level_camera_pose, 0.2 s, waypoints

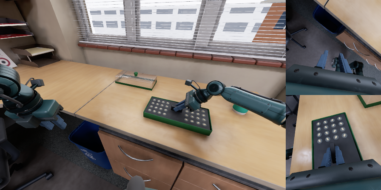R 184 403 437, -61 75 25, 36 -1 93, 14. L -309 315 248, 0 98 21, 100 -1 5, 35. Base. Head -3 36. Camera 1202, 0 59 81, 100 0 0
R546601359439575525536499593014 L423579312500598521600499505035 B500500500 E500500

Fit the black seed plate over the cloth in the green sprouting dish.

R546602359439576524536500593000
